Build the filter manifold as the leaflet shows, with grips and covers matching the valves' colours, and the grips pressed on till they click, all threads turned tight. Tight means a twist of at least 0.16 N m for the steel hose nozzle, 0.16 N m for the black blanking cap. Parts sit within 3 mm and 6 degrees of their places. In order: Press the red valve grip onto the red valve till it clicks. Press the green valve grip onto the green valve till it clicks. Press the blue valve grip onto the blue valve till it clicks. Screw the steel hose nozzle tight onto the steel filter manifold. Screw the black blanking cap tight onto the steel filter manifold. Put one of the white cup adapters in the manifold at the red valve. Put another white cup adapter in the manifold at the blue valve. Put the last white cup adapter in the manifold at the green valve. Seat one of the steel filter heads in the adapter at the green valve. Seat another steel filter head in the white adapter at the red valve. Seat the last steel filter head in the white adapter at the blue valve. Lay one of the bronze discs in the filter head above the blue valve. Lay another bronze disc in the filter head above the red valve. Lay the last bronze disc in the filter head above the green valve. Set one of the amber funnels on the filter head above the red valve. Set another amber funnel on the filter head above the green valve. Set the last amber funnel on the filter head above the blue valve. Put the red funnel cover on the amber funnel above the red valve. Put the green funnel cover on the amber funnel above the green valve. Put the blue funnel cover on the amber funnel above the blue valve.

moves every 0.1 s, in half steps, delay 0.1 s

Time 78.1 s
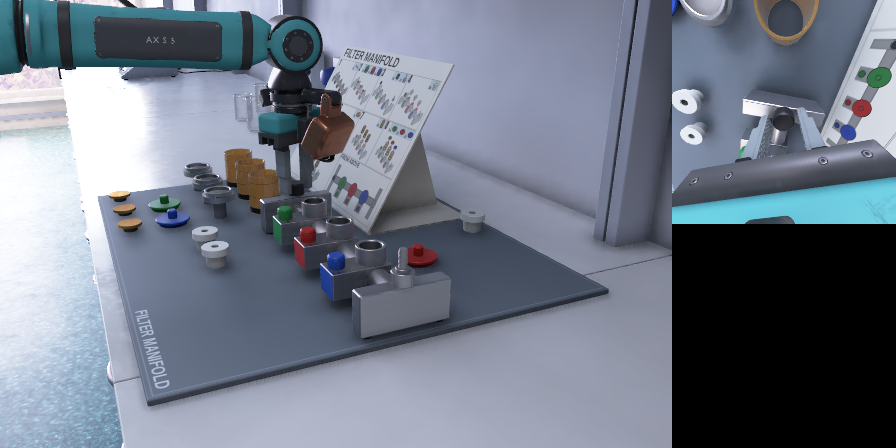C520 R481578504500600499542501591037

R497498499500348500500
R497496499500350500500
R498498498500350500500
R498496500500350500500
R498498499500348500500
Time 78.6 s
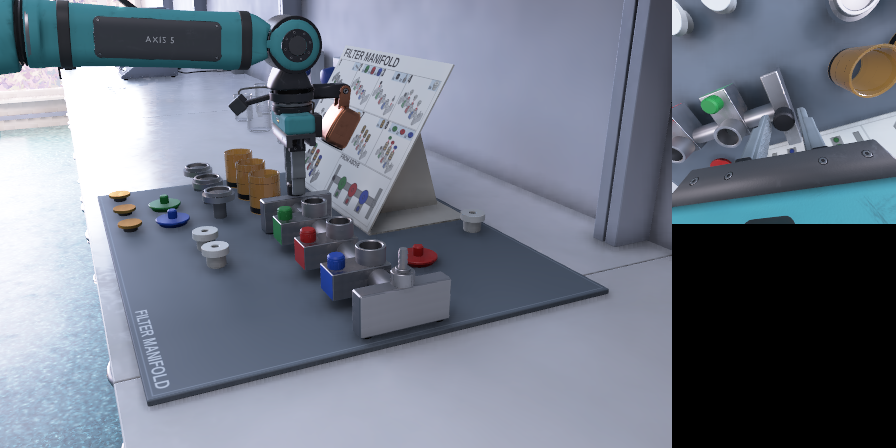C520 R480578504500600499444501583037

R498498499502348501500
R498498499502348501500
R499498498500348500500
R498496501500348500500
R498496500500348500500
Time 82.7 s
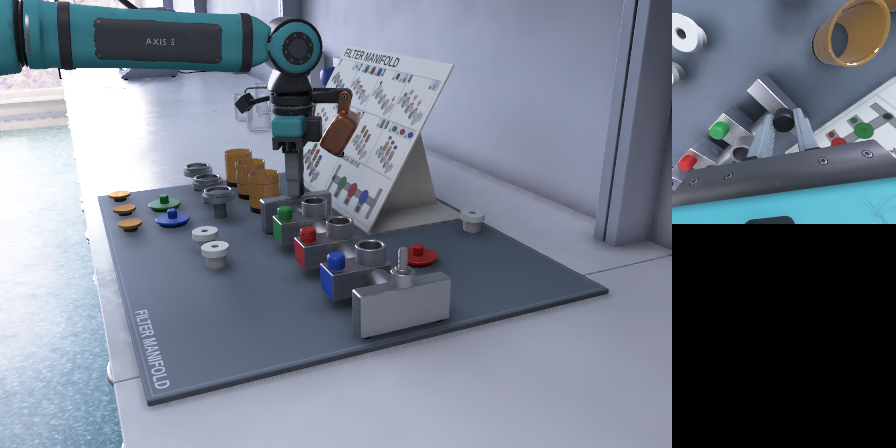C520 R480579504500600500532500595027

R500496500500652500500
R500496500500652500500
R500496500500652500500
R498496499500652500500
R498494499500652500500
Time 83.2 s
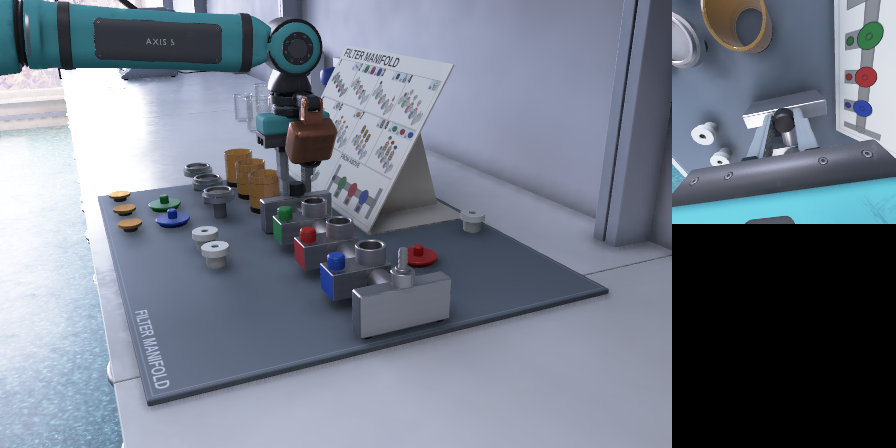C520 R480579504500600500599500511027

R498494500500652500500
R498494500500652500500
R497494499500644500500
R499494498500606500500
hold
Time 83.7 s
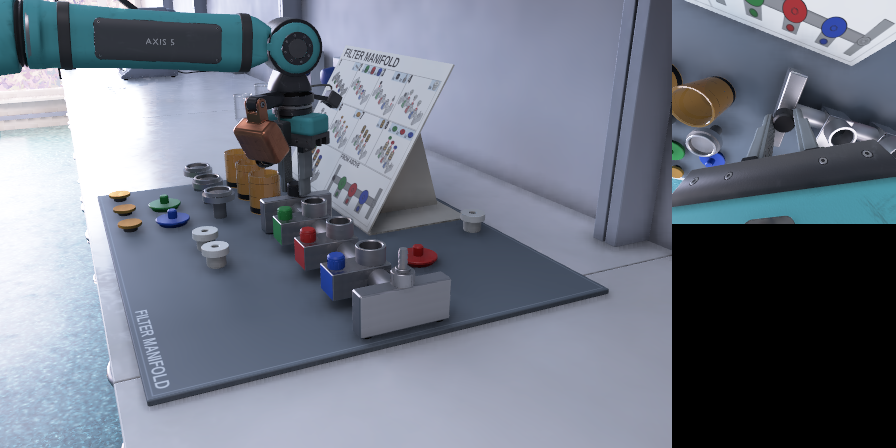C520 R481579504500600500564500423027

R498494499
R498494499500508500500
hold
hold
hold
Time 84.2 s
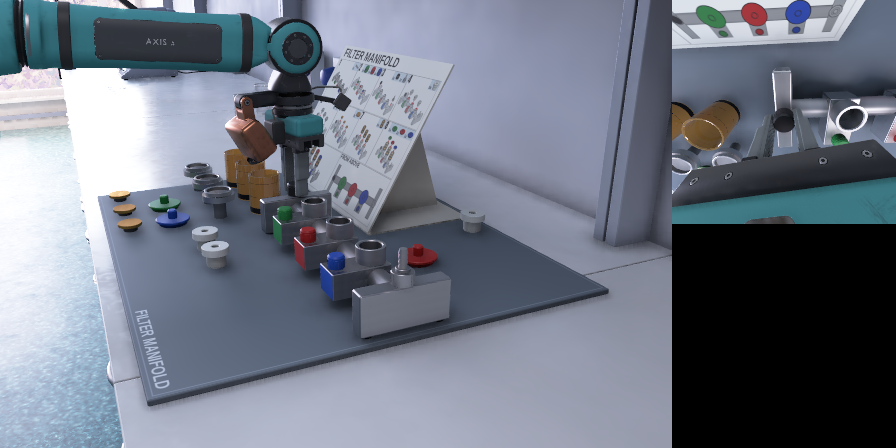C520 R481579504500600500556500417027

hold
hold
hold
R499492497
hold
hold
R498498499
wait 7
R498498499500500500510
hold
hold
R498496499500472500500
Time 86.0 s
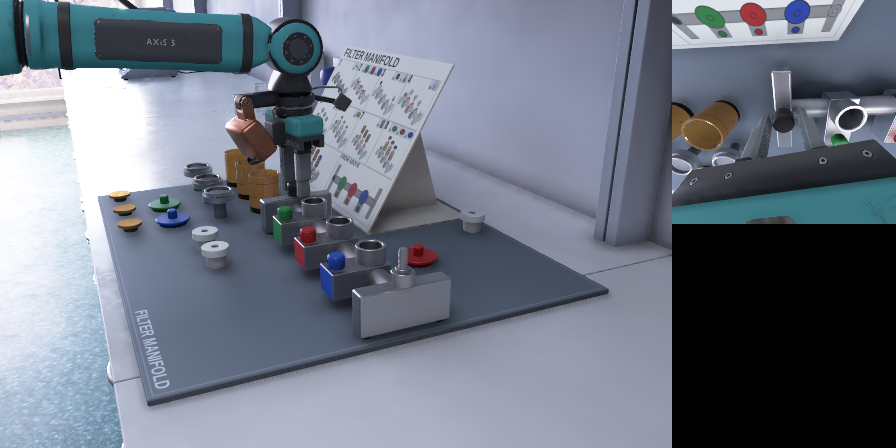C520 R481579504500600500556500417037

R498492499500430500500
R500492497500390500500
R498492499500364500500
R499496498500354500500
R497496499500350500500
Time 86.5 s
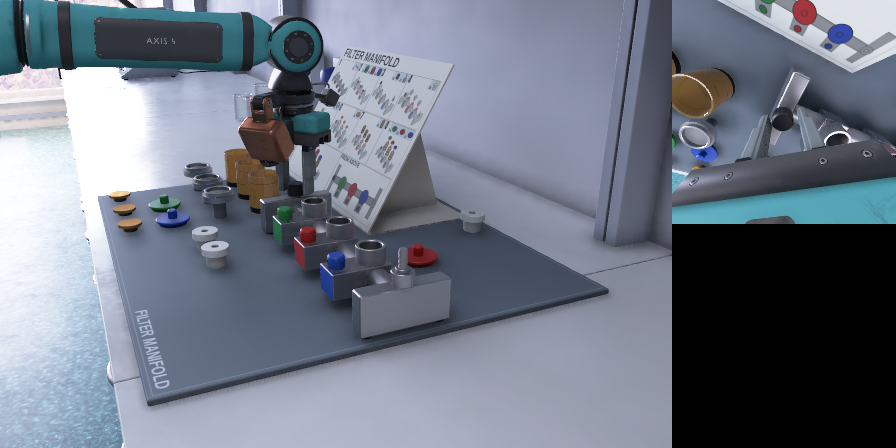C520 R481578504500600500595500470037

R497498499499348498500
R498496500500348498500
R498496500500348498500
R498498499500348500500
R498498499500348500500
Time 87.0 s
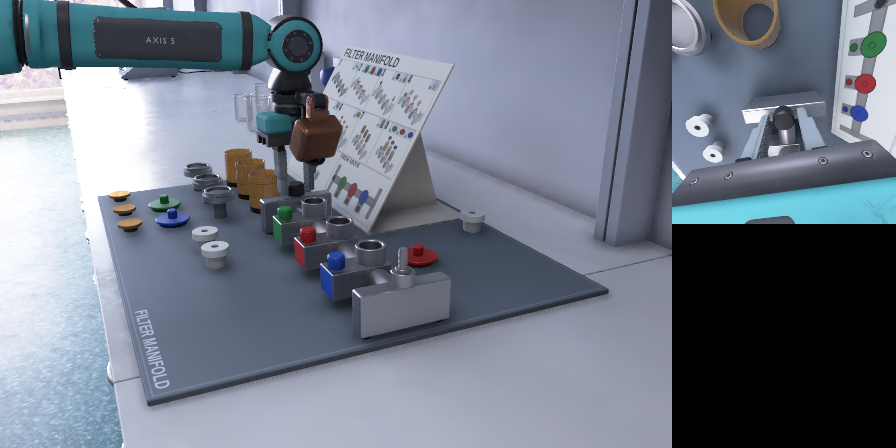C520 R481578504500600500575500566037

R499498499500348500500
R497496500500348500500
R497496499500350500500
R498498500500350500500
R498498500500348500500
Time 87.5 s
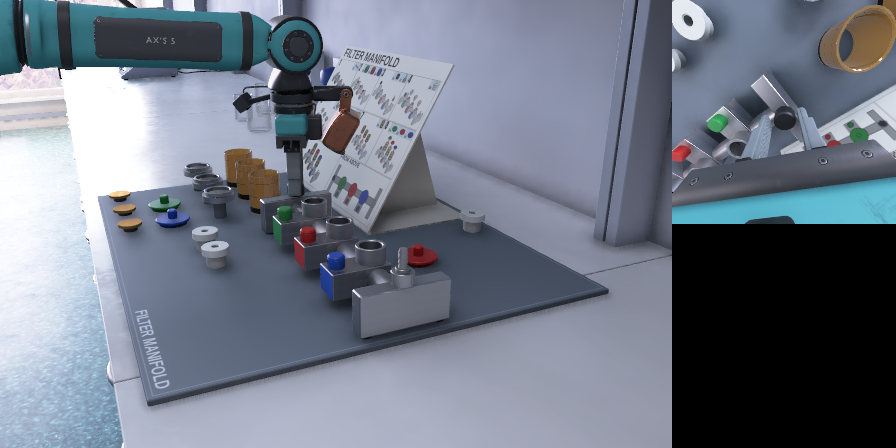C520 R481578504500600499471500596037

R498498500500348500500
R498498499500348500500
R498496499500348500500
R499498499500348500500
R497496499500348500500
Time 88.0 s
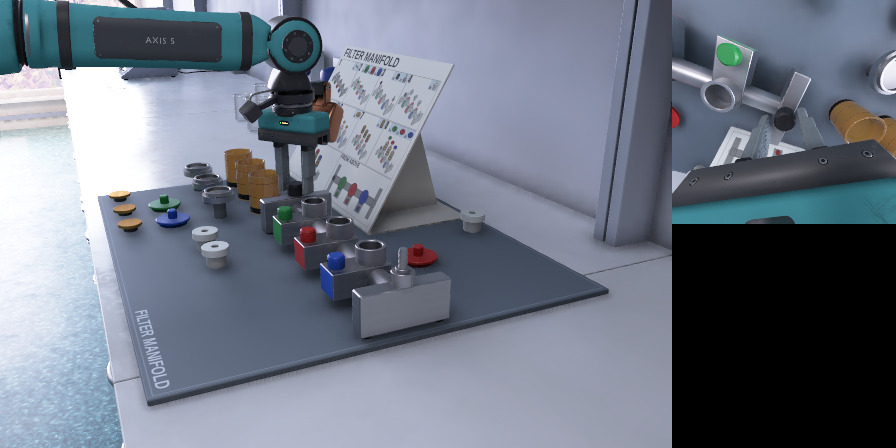C520 R481578504500600499406501534037

R498498501501348502500
R498496500500348502500
R500498500500348502500
R498498499500350500500
R498498499500350500500
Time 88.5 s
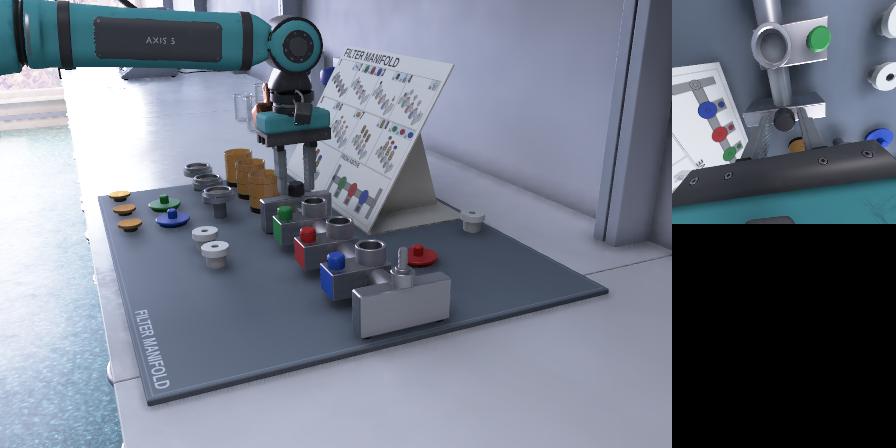C520 R481578504500600500423500436037

R498498499500348500500
R499496498500348500500
R497498499500372500500
R498498501500418500500
R498500500
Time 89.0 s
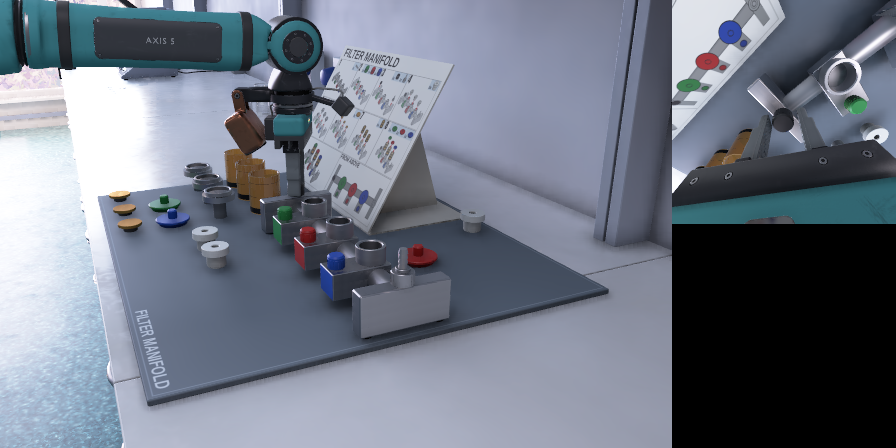C520 R481578504500600500504500400037

R498500500498486500500
hold
hold
R498496500500500500463
hold
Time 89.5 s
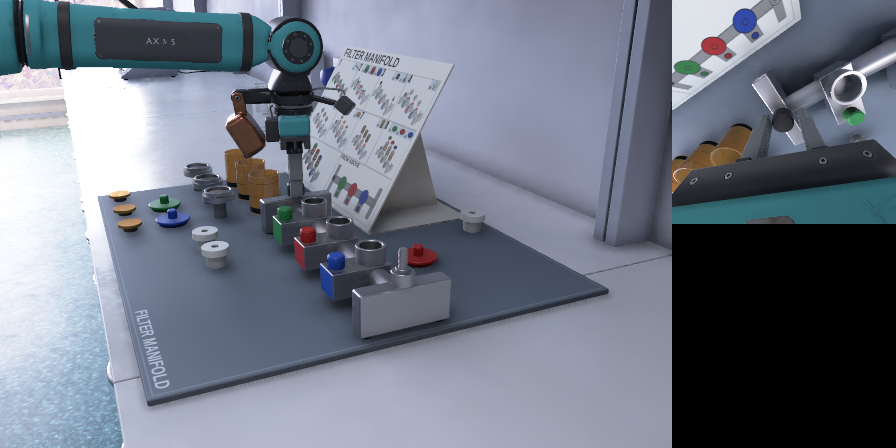C520 R481579504500600500511500401027

hold
hold
R498496498500526500500
R498496498500570500500
R498496498500612500500
R498496498500638498500
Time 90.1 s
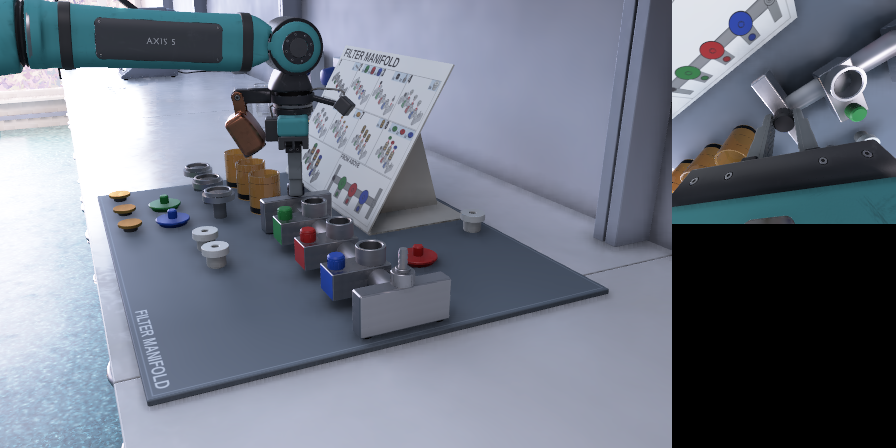C520 R481579504500600500492500400026

R500496498500648498500
R499496498502652499500
R499496498502652499500
R499496499501654499500
R499496497501654498500
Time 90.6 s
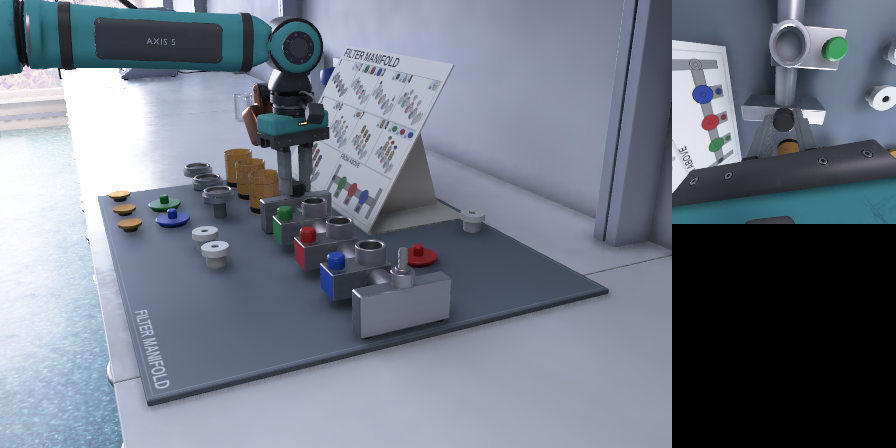C520 R481579504500600500412499453026

R499496497501654498500
R500496498500652498500
R500496498500652498500
R500496498500652498500
R501496497499652498500
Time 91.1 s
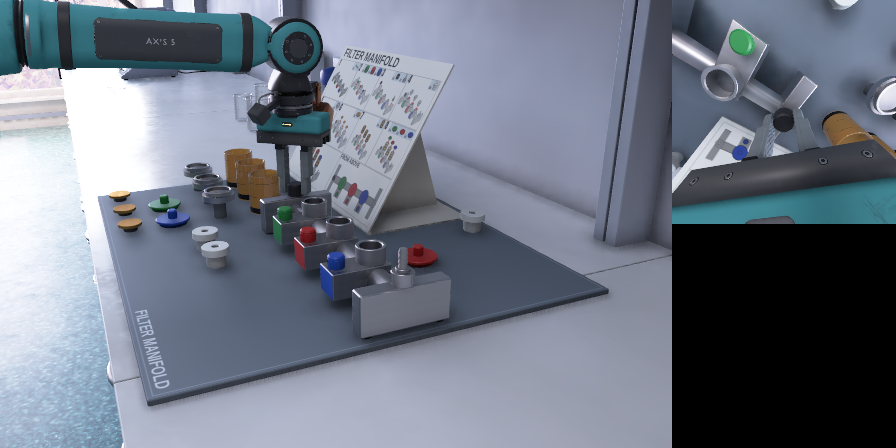C520 R480579504499600500414499552026

R500496497499652498500
R501496498498654499500
R501496498498654499500
R501496498498654499500
R500496498498652500500
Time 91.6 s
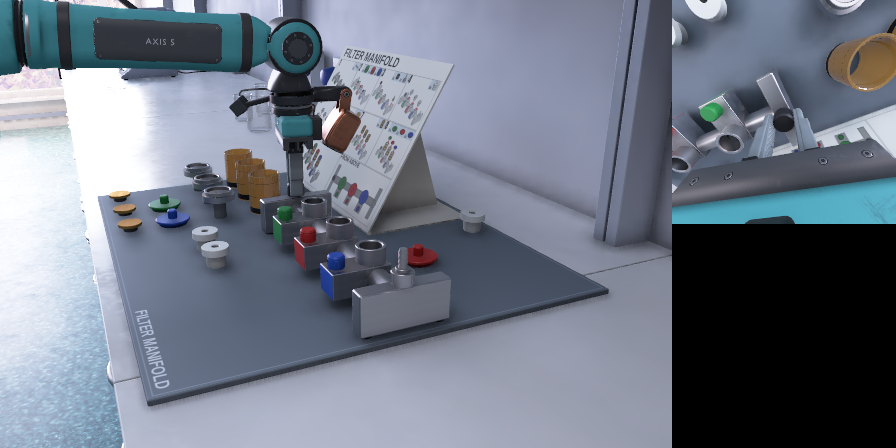C520 R480579504500600500501500600026

R502496498500652498500
R501496497499652498500
R501496497499652498500
R502496496500654500500
R501494496500654500500
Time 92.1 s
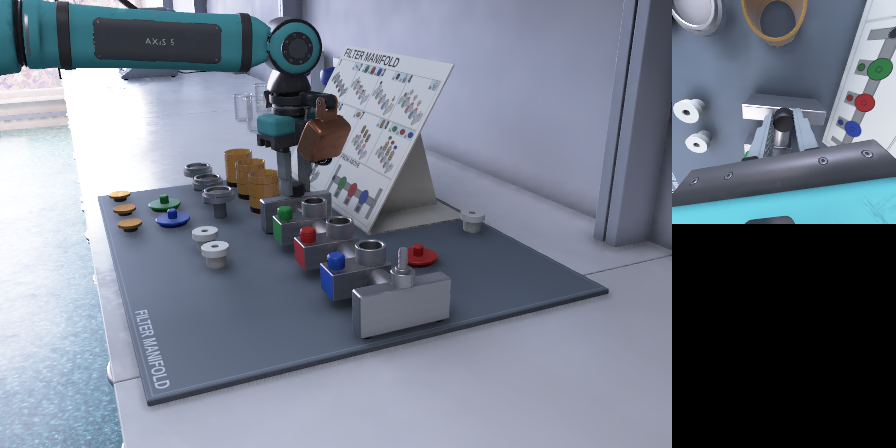C520 R480579504500600500586500551026

R500494496500654500500
R501494496500652500500
R500494496500652500500
R499494496500652500500
R498494496500628500500
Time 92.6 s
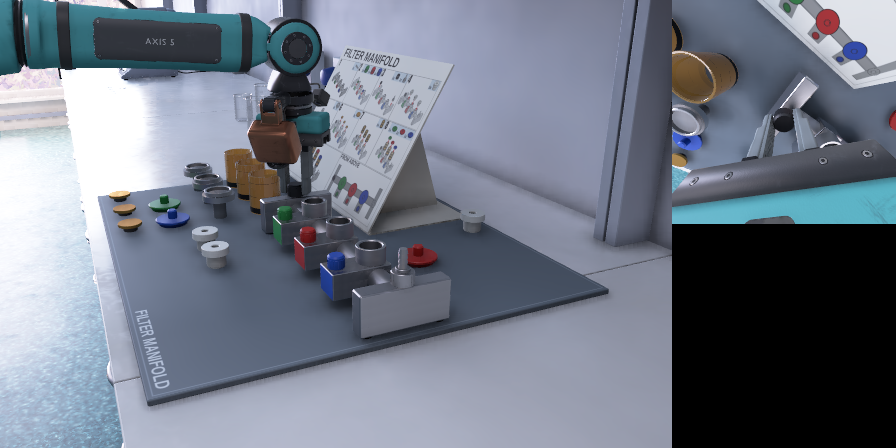C520 R481579504500600500582500443026

R499494496500584500500
hold
hold
hold
R499494497500502500500
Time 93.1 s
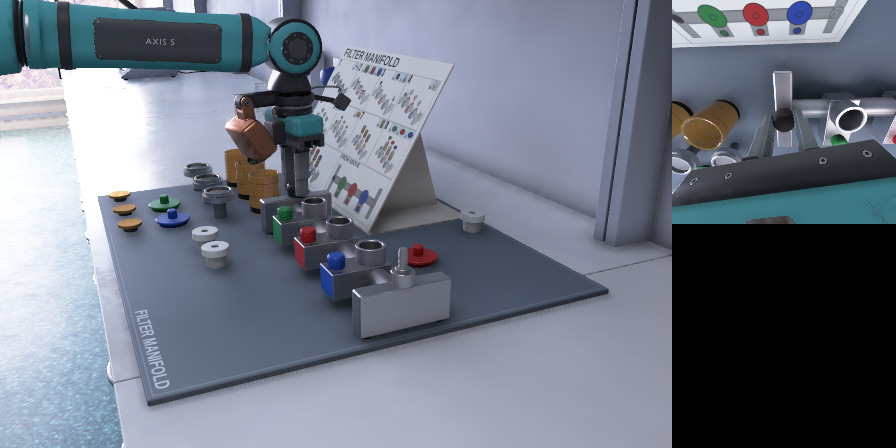C520 R481579504500600500556500417026

hold
hold
R498498499
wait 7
R498498499500500500510
hold
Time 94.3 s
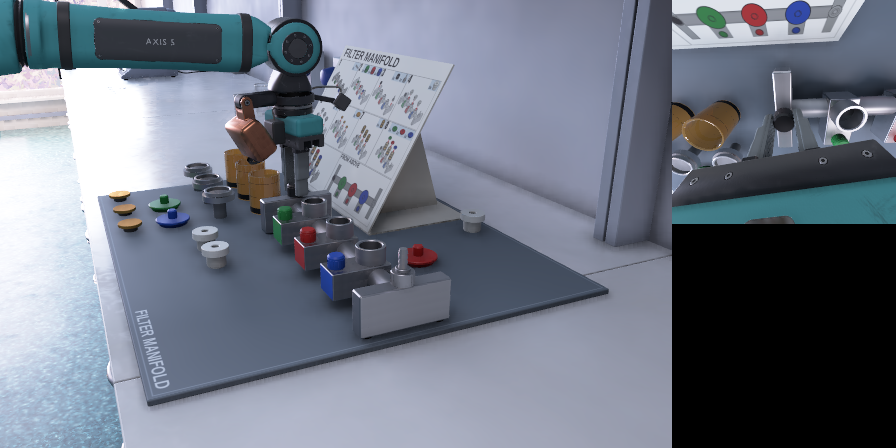C520 R481579504500600500556500417036

hold
hold
R497496501500490500500
R498494499500452500500
R499494497500410500500
R500494497500374500500
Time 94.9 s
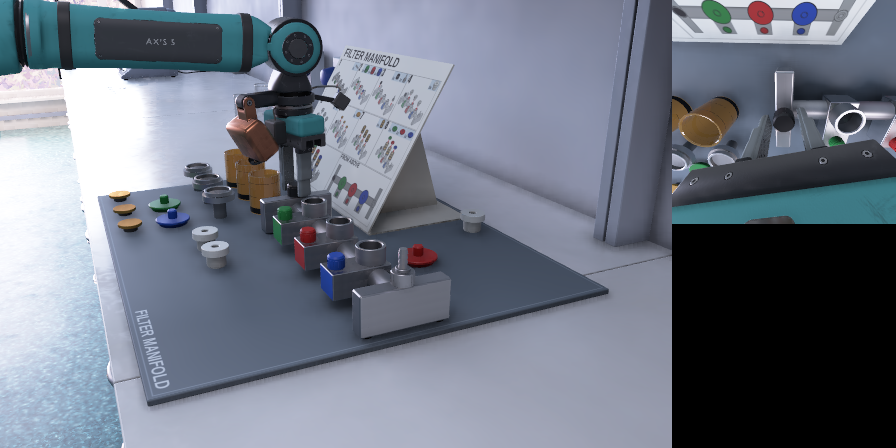C520 R481579504500600500576500435036

R499496499500358500500
R497496500500352500500
R497498499500350500500
R498498498500348500500
R498498500500348500500
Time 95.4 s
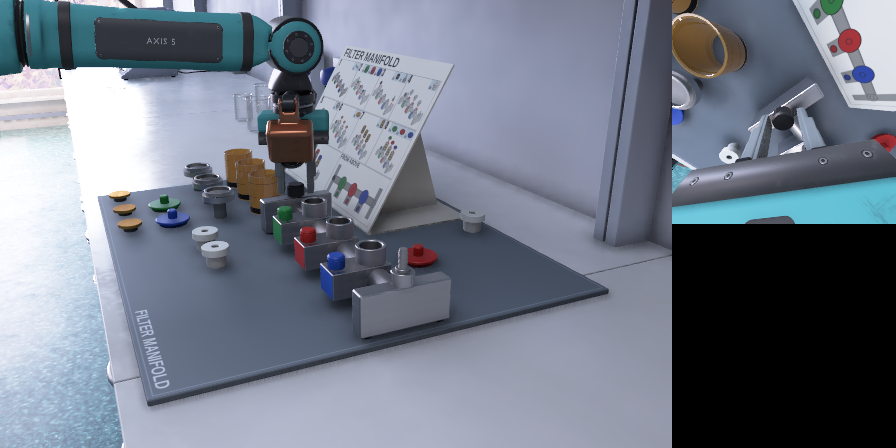C520 R481579504499600500598501520036

R498498500500348498500
R498496499501348498500
R498496499501348498500
R497496500500348500500
R497498499500348500500
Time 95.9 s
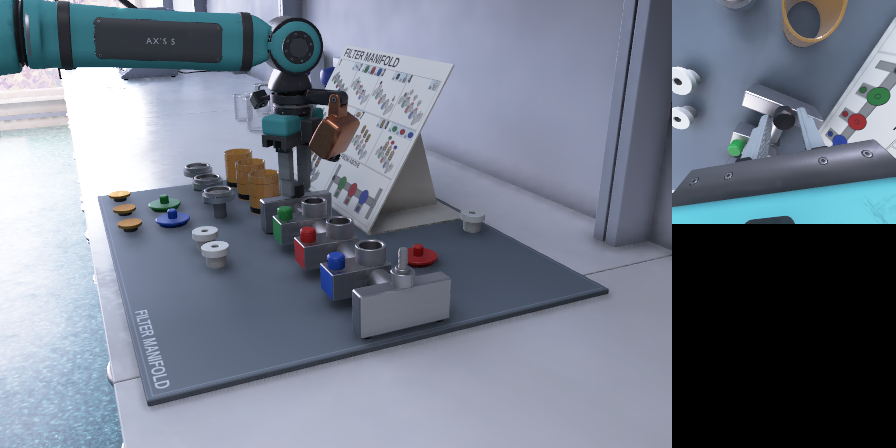C520 R481579504500600500532500595036

R498498501500348500500
R498498500500348500500
R498498500500348500500
R498498499500348500500
R498496499500348500500
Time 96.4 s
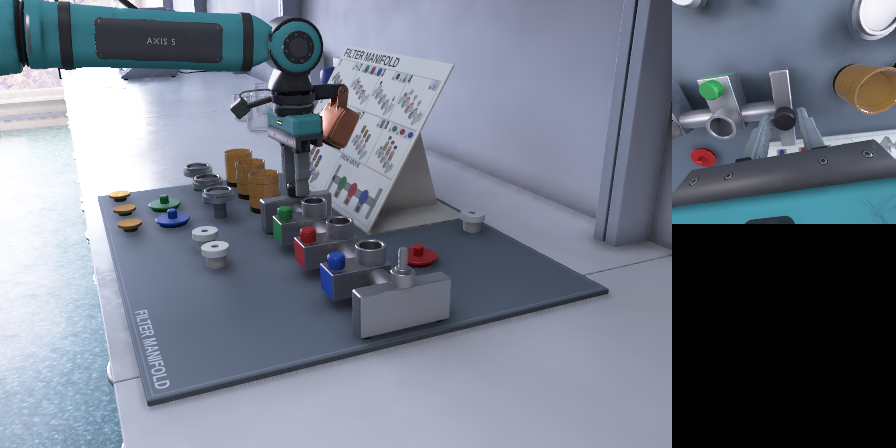C520 R481579504500600499435500576036

R498496499500350500500
R499496498500350500500
R497498499500348500500
R498498500500348500500
R498498500500348502500
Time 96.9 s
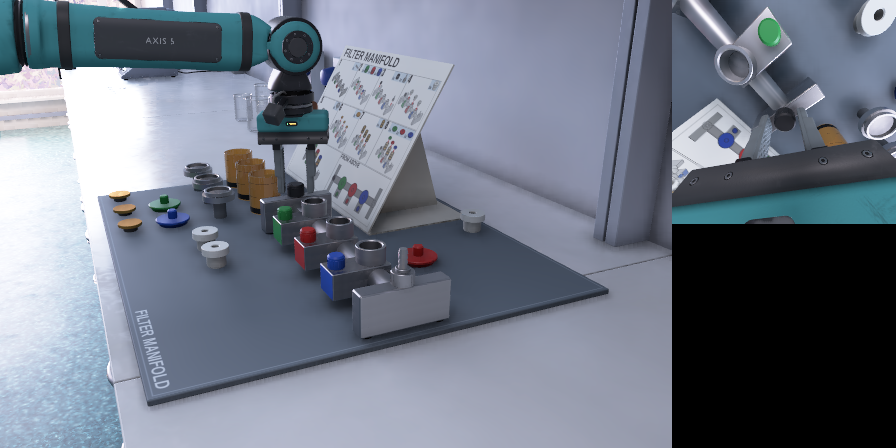C520 R481579504500600500401500483036

R498498500500348502500
R498498499499348502500
R498498499500348500500
R499496499500348500500
R497496499500356500500
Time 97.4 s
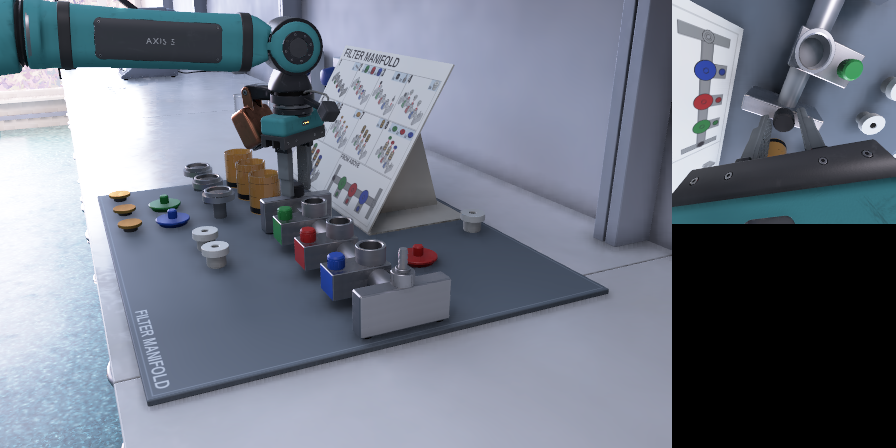C520 R481579504500600500474500403036

R498498501500394500500
R498500500
hold
hold
hold
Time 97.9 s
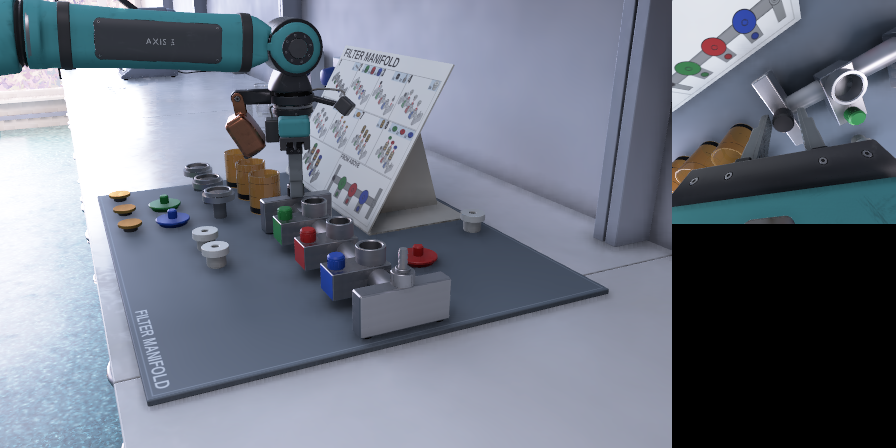C520 R481579504500600500510500401036

R498498500500500500464
hold
hold
hold
R498498498500508500500
R498498498500544500500
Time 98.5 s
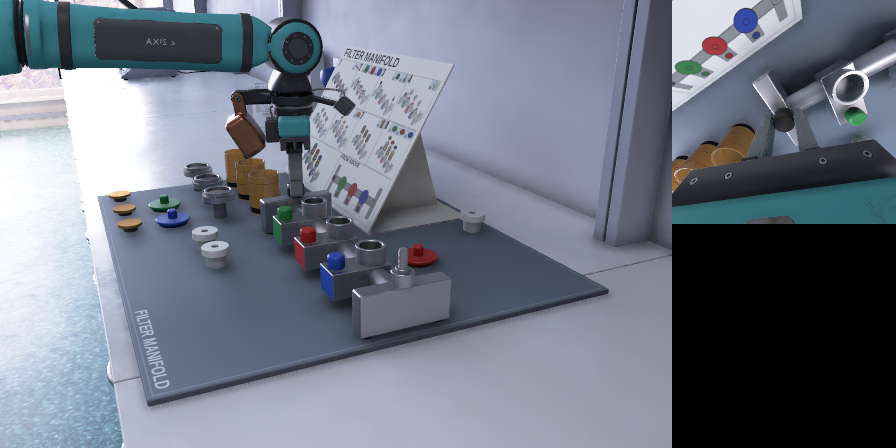C520 R481579504500600500510500401027

R498498498500586500500
R498498498500618500500
R498498498500634500500
R498496499500640500500
R499496498500644500500
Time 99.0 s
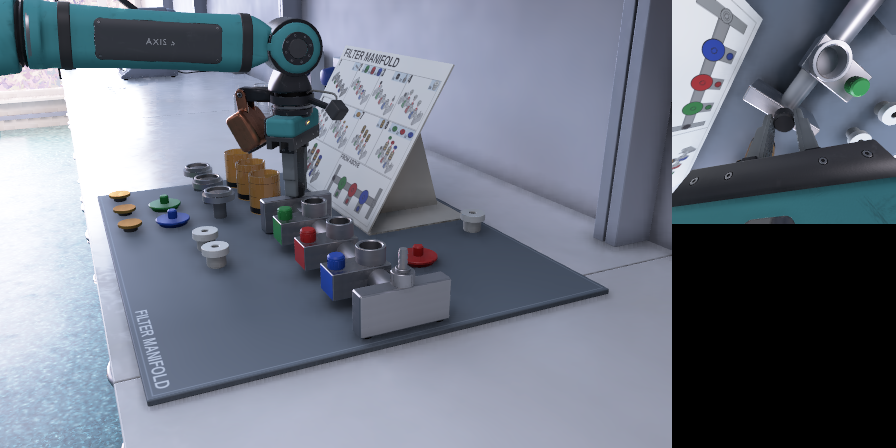C520 R481579504500600500442500419027

R499496498500644500500
R499496499500644500500
R498496499500642500500
R498496499500642500500
R500496498500642500500
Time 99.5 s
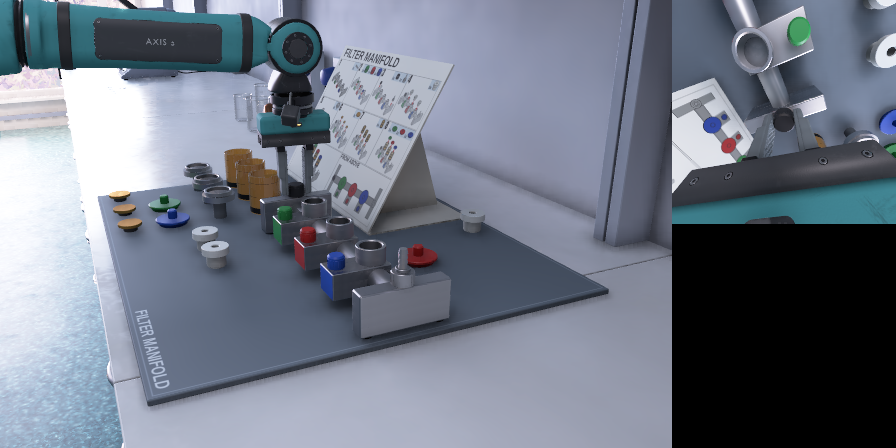C520 R481579504500600500400500493027

R500496498500642500500
R500496498500642500500
R500496500500642500500
R500496500500644500500
R501496499500644500500
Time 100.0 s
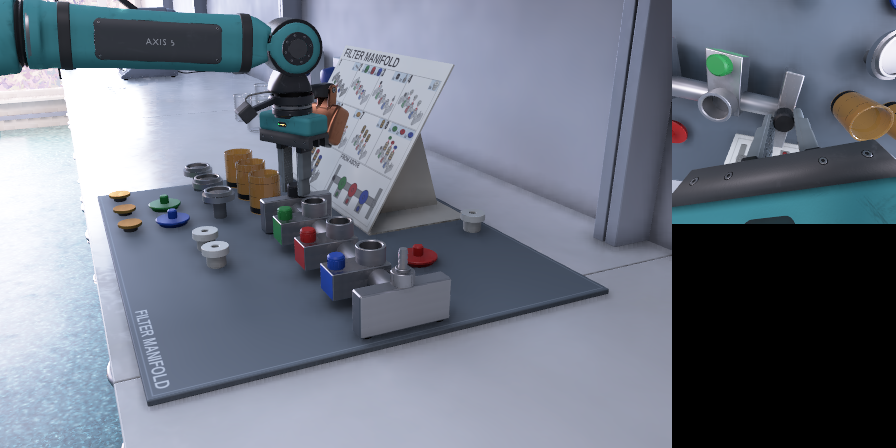C520 R480579504500600500446500584027

R501496498501644498500
R501496498501642498500
R500496498500642498500
R502496498500642498500
R502496498500642498500
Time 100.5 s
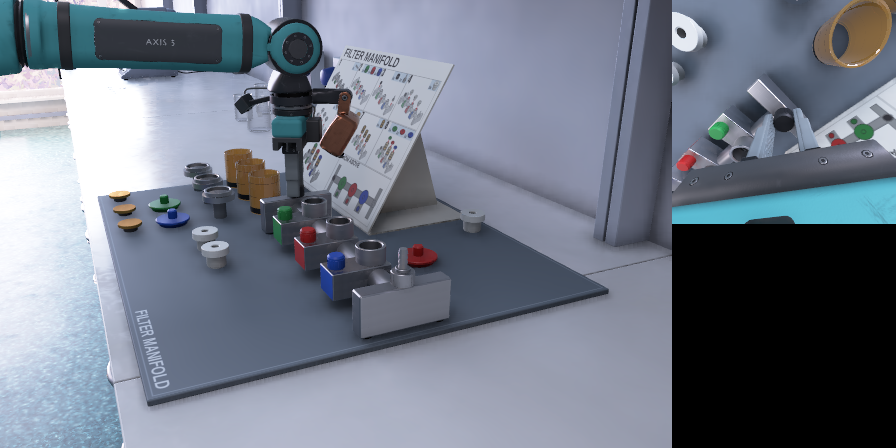C520 R480579504500600500530500596027

R501496497499640498500
R501496497499624498500
R500496497499604499500
R501496496498588499500
R500496496498576499500
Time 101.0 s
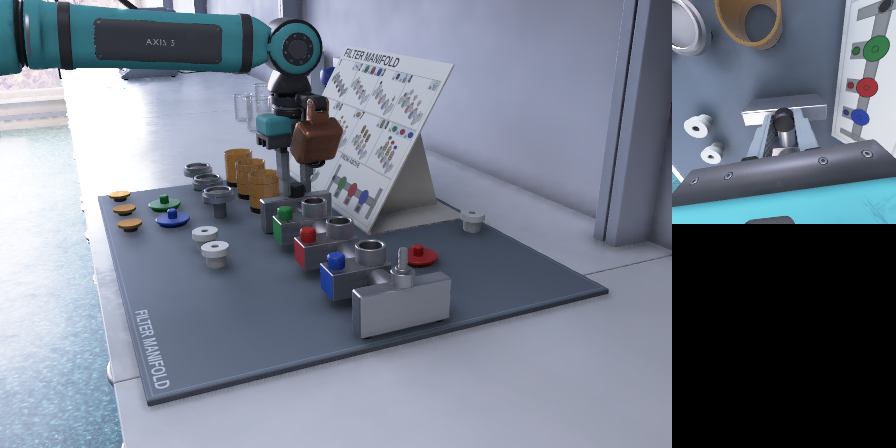C520 R480579504500600500591500540027

R501496496500554500500
R499496498500532500500
hold
hold
hold
